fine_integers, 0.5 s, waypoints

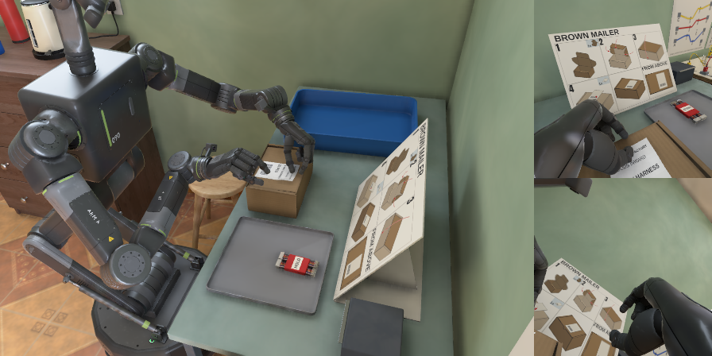R 484 -19 957, 91 -6 -42, 42 -2 91, 17, tips 15 25 124, 15 69 125, 6 43 74, -10 40 66, -21 40 59. L 541 114 887, 4 -56 -83, -98 14 -15, 4, tips 14 -34 124, 16 -61 126, 6 -44 75, -10 -40 66, -22 -39 60. Base. Camera 770 -780 1617, -26 73 -63, 95 30 -5
48381,-1858,95693,15549,14632,9349,1686,1518,2456,12425,1495,6950,12516,647,4335,7394,-1021,4007,6571,-2132,3950,5897,54138,11388,88694,17311,-20910,6835,395,1423,-3354,12377,1562,-6133,12566,641,-4364,7454,-970,-3998,6644,-2151,-3908,5984,0,0,0

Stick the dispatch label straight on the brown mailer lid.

48352,-1824,95677,15551,14641,9335,1733,1447,2390,12424,1481,6965,12513,639,4357,7329,-1036,4007,6477,-2091,3953,5906,53785,11421,89346,17326,-20904,6663,1920,899,-1710,12600,1579,-6138,12516,625,-4336,7445,-964,-4009,6675,-2141,-3931,5901,0,0,-2
